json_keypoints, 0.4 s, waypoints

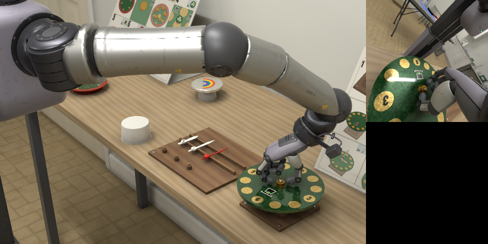R 425 -357 60, 0 0 -100, -71 70 0, 13, tips 14 21 90, 14 57 91, 6 36 62, -8 34 55. Base. Camera -325 -1058 747, 52 72 -47, 80 -60 -4
{"arm": {"points": [424.8, -356.4, 180.3, 436.7, -368.4, 60.3, 413.0, -345.1, 60.3], "thumb": [14.0, 20.9, 90.2], "index": [14.5, 57.3, 91.4], "middle": [5.6, 36.1, 61.9], "ring": [-8.2, 33.6, 55.1]}, "base": [0.0, 0.0, 0.000]}

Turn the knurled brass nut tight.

{"arm": {"points": [424.8, -356.6, 178.3, 436.5, -364.3, 58.3, 413.2, -349.2, 58.3], "thumb": [14.1, 21.8, 90.3], "index": [14.6, 48.7, 91.5], "middle": [5.6, 36.1, 62.0], "ring": [-8.2, 33.8, 55.0]}, "base": [0.0, 0.1, 0.000]}
